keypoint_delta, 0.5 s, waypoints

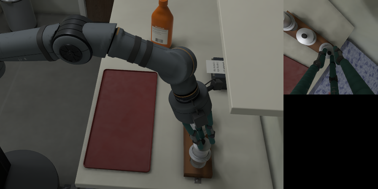R 178 831 530, 33 94 -8, 91 -34 -22, 27. Camera 979, 0 76 64, 100 0 0

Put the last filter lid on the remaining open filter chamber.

R464448509464515508537487491
